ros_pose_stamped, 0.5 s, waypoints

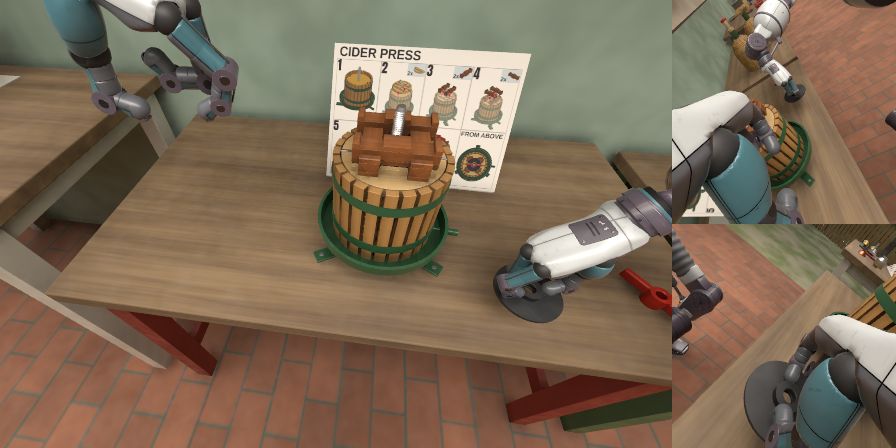R 457 -331 71, 0 1 -100, 3 100 1, 16, tips 25 32 133, 27 83 136, 9 54 80. L 549 143 342, 1 0 -100, 10 100 0, 30, tips 24 -23 134, 24 -93 136, 9 -55 93. Base. Camera 254 -4 504, 64 -4 -76, -7 -100 0
right_pose: {position: {x: 0.4570, y: -0.3312, z: 0.0707}, orientation: {x: 0.015, y: 1.000, z: 0.007, w: 0.001}}
right_gripper: {position: 0.0160}
right_thumb: {thumb_x: 0.0248, thumb_y: 0.0323, thumb_z: 0.1335}
right_index: {index_x: 0.0272, index_y: 0.0830, index_z: 0.1356}
right_middle: {middle_x: 0.0088, middle_y: 0.0545, middle_z: 0.0801}
left_pose: {position: {x: 0.5493, y: 0.1426, z: 0.3415}, orientation: {x: 0.048, y: 0.999, z: -0.002, w: 0.004}}
left_gripper: {position: 0.0302}
left_thumb: {thumb_x: 0.0242, thumb_y: -0.0233, thumb_z: 0.1339}
left_index: {index_x: 0.0243, index_y: -0.0931, index_z: 0.1357}
left_middle: {middle_x: 0.0086, middle_y: -0.0547, middle_z: 0.0929}
base: {forward: 0.0000, left: 0.0000, turn_left: 0.000}

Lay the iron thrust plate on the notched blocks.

right_pose: {position: {x: 0.4924, y: -0.2901, z: 0.1945}, orientation: {x: 0.014, y: 1.000, z: 0.006, w: -0.002}}
right_gripper: {position: 0.0008}
right_thumb: {thumb_x: 0.0260, thumb_y: 0.0513, thumb_z: 0.1247}
right_index: {index_x: 0.0299, index_y: 0.0636, index_z: 0.1264}
right_middle: {middle_x: 0.0088, middle_y: 0.0552, middle_z: 0.0790}
left_pose: {position: {x: 0.5493, y: 0.1451, z: 0.3345}, orientation: {x: 0.048, y: 0.999, z: 0.002, w: 0.000}}
left_gripper: {position: 0.0298}
left_thumb: {thumb_x: 0.0242, thumb_y: -0.0232, thumb_z: 0.1339}
left_index: {index_x: 0.0243, index_y: -0.0932, index_z: 0.1357}
left_middle: {middle_x: 0.0086, middle_y: -0.0547, middle_z: 0.0931}
